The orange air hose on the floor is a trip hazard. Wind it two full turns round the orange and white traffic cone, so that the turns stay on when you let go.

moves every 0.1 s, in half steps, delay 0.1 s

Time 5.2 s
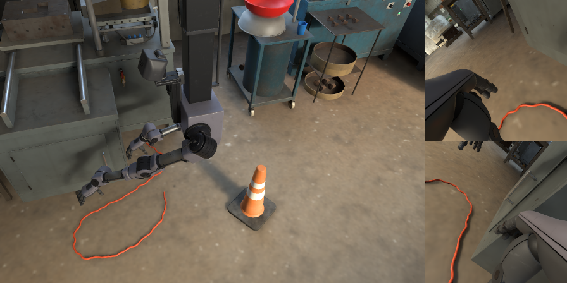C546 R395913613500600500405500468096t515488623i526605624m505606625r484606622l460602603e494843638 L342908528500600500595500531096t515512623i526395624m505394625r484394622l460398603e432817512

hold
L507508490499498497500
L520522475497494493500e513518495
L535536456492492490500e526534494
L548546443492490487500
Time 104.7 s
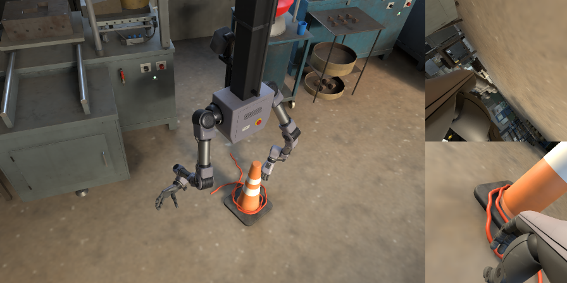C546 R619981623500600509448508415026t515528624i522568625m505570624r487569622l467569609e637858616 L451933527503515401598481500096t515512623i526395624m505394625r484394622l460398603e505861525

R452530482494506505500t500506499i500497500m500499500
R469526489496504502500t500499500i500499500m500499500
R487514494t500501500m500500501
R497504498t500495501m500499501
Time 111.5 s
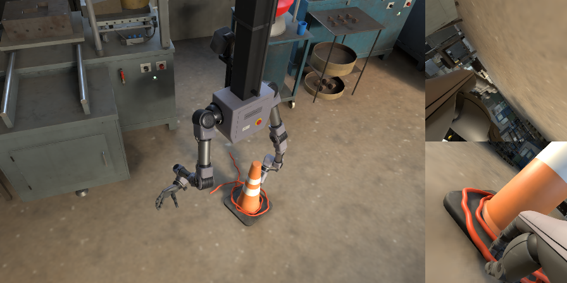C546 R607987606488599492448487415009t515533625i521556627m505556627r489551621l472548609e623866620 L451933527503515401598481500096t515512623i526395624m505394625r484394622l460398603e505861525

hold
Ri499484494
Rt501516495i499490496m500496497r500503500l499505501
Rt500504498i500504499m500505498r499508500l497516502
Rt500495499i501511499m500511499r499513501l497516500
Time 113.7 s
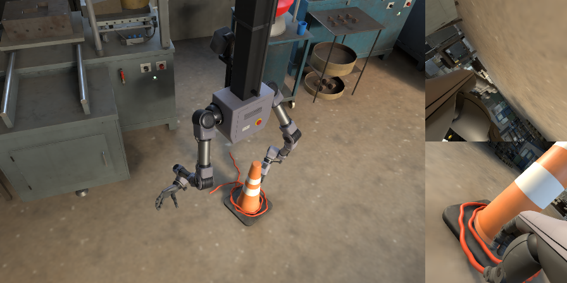C546 R612967613489599492449487415027t515526624i522568625m505567625r487568622l468568610e643853611 L451933527503515401598481500096t515512623i526395624m505394625r484394622l460398603e505861525

R516466526
R512480515
R504490508
hold
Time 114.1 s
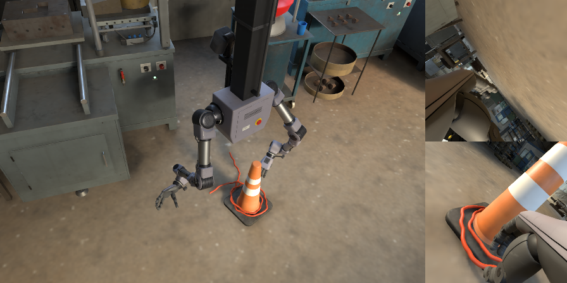C546 R615962617489599491449487415027t515526624i522568625m505567625r487568622l468568610e648849612 L451933527503515401598481500096t515512623i526395624m505394625r484394622l460398603e505861525

hold
hold
R490506518503504499500t500498500i500502500m500502500r500502500l499503500
R478510536506510499500t500495500i501505500m500506500r499506500l499506500
R464512553509514497500t500494500i501506500m500506500r499507500l499507500
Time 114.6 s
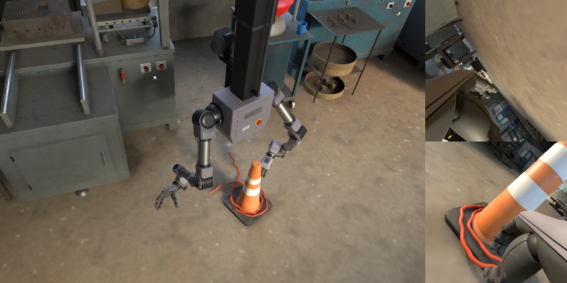C546 R614963620489599493447488416029t515525624i522569625m505569625r487569622l467570610e647850613 L451933527503515401598481500096t515512623i526395624m505394625r484394622l460398603e505861525

R456514565511516495500
R448514576512518496500m500502500
R444512583514522497500
R442508586514524497500
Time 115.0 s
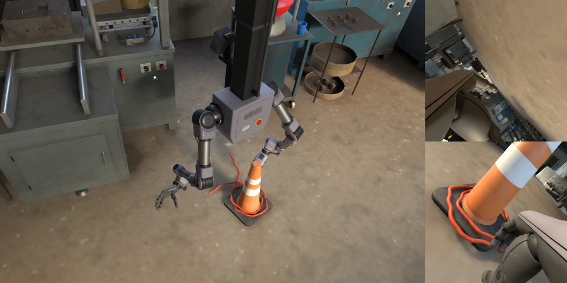C546 R604966635491600503436496423039t515520624i523574625m505574625r487575622l466575610e642855618 L451933527503515401598481500096t515512623i526395624m505394625r484394622l460398603e505861525

R440506588513524499500
R438502591513526499500
R439496589512526501500
R440492588512524503500
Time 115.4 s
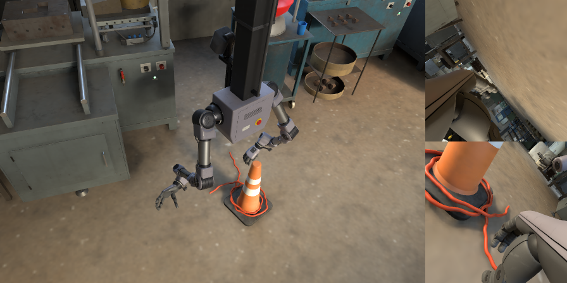C546 R590967655494599513422504437040t515520624i523574625m505574625r487575622l466575610e637860624 L451933527503515401598481500096t515512623i526395624m505394625r484394622l460398603e505861525

R443490587512526503500
R444486586512526503500
R443482584511526505500
R442478586510526507500
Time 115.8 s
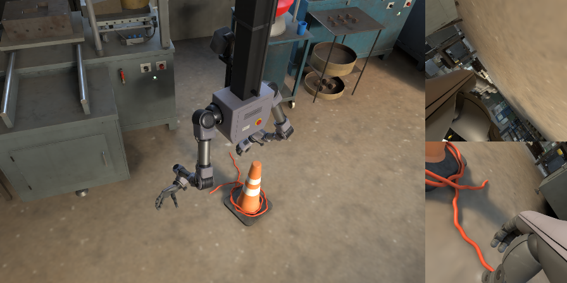C546 R578964675495597523411506454040t515520624i523574625m505574625r487575622l466575610e631863630 L451933527503515401598481500096t515512623i526395624m505394625r484394622l460398603e505861525

R442474586509526508500
R443470584509526508500
R444468583509526508500
R444464586508526510500
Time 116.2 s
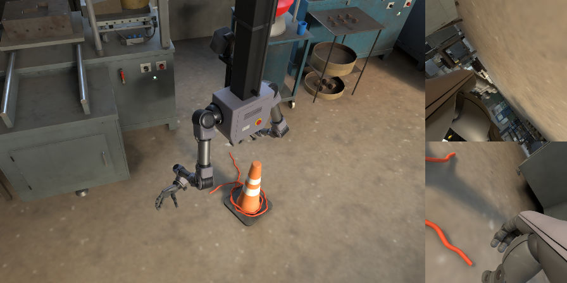C546 R565958694495595530404503473040t515520624i523574625m505574625r487575622l466575610e625866637 L451933527503515401598481500096t515512623i526395624m505394625r484394622l460398603e505861525

R445460584508526513500
R447456582507526514500
R447454578507526514500
R455458566507522512500
